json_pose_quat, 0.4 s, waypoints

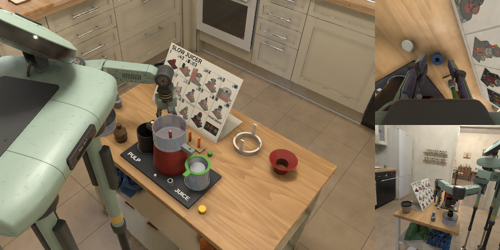R 613 -166 44, 0 0 -100, 54 -84 0, 48. Base. Camera -441 -549 1100, 69 19 -70, 26 -97 -1
{"arm": {"position": [0.613, -0.166, 0.044], "rotation": [0.002, -0.959, -0.282, 0.001], "gripper": 0.048}, "base": [0.000, 0.000, 0.000]}

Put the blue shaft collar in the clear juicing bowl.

{"arm": {"position": [0.613, -0.164, 0.019], "rotation": [0.000, -0.959, -0.282, 0.000]}}
